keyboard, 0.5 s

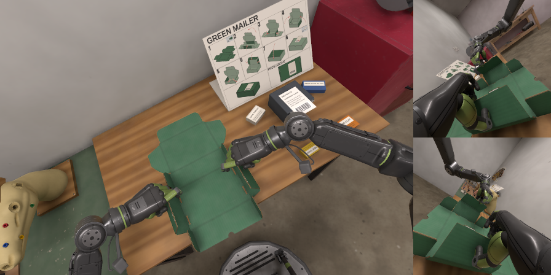R -15 610 199, -42 90 -12, -86 -44 -24, 29, tips 17 17 107, 16 78 108, 6 44 74, -10 40 66, -22 40 60. L -205 612 108, 36 90 24, -74 43 -52, 29, tips 16 -17 107, 16 -78 107, 6 -44 74, -10 -40 66, -22 -40 59. Base. Camera 729, -15 88 46, 99 17 0

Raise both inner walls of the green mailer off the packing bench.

R> a12 r8 s6 thumb 0 -1 0 L> d12 r8 w6 thumb 0 1 0
